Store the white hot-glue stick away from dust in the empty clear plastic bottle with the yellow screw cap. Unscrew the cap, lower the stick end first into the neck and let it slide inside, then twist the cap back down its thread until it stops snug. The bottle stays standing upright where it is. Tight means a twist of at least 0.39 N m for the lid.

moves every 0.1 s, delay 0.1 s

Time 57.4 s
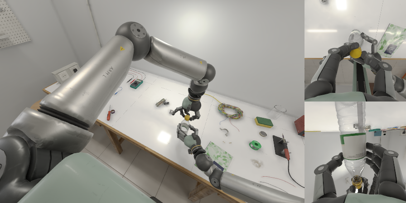C544 R544664358482522596402500482049t500465644i523531646m500531646r477530646e605604250 L544639358499600500583501445024t500523643i523500644m500480647r477422645e479531341

Lt500501500i500500499m500500499
Li500500499
Lt500502500i500497500m500498500r500498499
Lt500507500i500489501m500494500r500491496
Lt500513500i500478501m500490500r500487493
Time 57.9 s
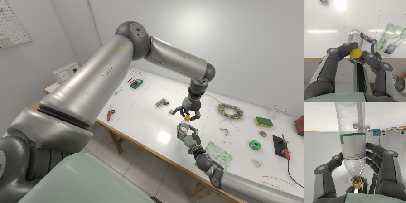C544 R544664358481522596402500481049t500464644i523531646m500531645r477530646e605604250 L544638359499600500583500444030t500526644i523497644m500478647r477422645e479531341

Li500470501m500492500r500483490
Lt500507501i500478501r500484490
Lt500502501i500489501r500488492
L499500499500499500500t500499501i500498501r500493495
L499500499500493500500t500497500r500497497
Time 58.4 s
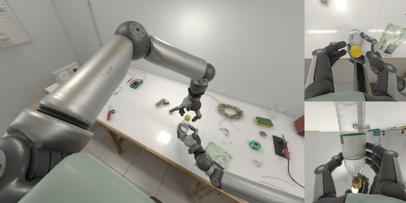C544 R544664358481522596402500481049t500464645i523531646m500531645r477530646e605604250 L544638359500600500583500443050t500537645i523469646m500469647r477401632e479531341

L499499498500486500500t500497500
L500499498500483499500t500497500
L500500499500484499500t500497500r500499499
L499500499500490500500
hold
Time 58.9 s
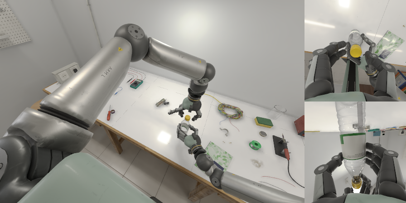C544 R544664358481522596402500480049t500464645i523531646m500531645r477530646e605604250 L544638358500600500593500464047t500534645i523469647m500469647r477398629e478533342

hold
L499499500
hold
hold
hold
L499500500
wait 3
